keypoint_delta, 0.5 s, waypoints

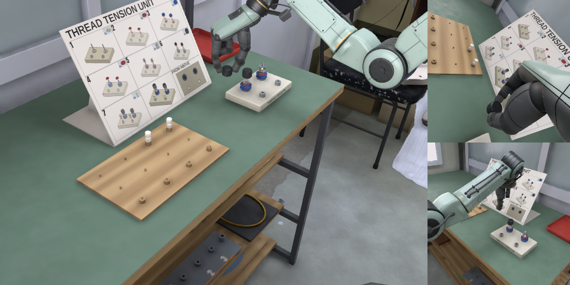R 69 589 1150, -1 100 0, -98 -1 -19, 12, tips 20 34 149, 20 77 151, 8 54 76, -13 52 67. Camera 721, 3 59 81, 100 -6 0

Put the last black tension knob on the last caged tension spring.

R580501597492500498515501504t500506498i502492498m500500500r500499501
